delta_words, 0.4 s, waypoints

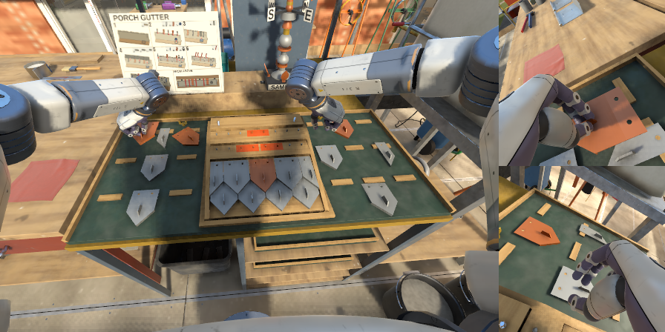R 237 413 530, 3 97 22, 100 -4 5, 20, tips 15 29 124, 24 64 126, 6 64 125, -10 40 66, -21 39 59. L -386 462 561, -7 97 22, 100 5 8, 0, tips 15 -39 124, 24 -52 126, 6 -53 125, -10 -41 58, -21 -40 53. Base. Camera 558, 0 76 65, 100 0 0

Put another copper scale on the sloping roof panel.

R right 77 down 27 away 61 ccw 1 open 1t500500499i500500500m500500500r500500500l500500500 L right 100 up 28 near 36 tipaway 2 tipleft 1t502483493i497510496m499507496r500499498l500499499 B500500500
